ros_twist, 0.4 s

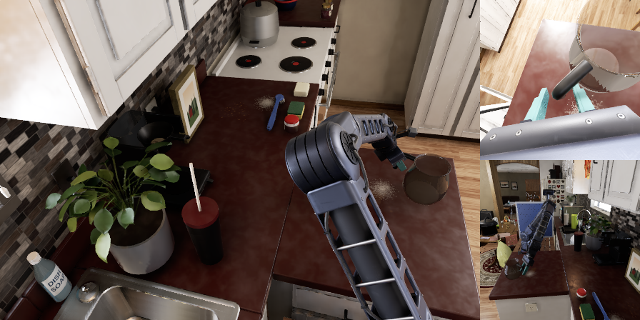R 855 -12 77, 31 -45 -84, -87 -49 -6, 46. Camera -151 181 967, 69 27 -67, 28 -95 -9

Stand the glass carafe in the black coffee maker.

twist: {linear: {x: 0.000, y: -0.001, z: -0.001}, angular: {x: 0.00, y: 0.00, z: 0.00}}
gripper: {position: 0.006}
